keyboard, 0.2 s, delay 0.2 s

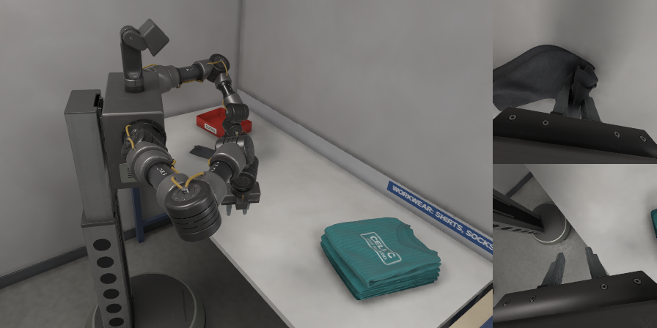R 14 775 956, -6 94 34, 98 0 18, 39. L -34 1018 1624, -8 99 15, 44 17 -88, 21. Base. Camera 1046, 3 53 84, 100 -6 0

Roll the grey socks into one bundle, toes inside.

L> a2 r2 w3 k6 q1 l3 x1
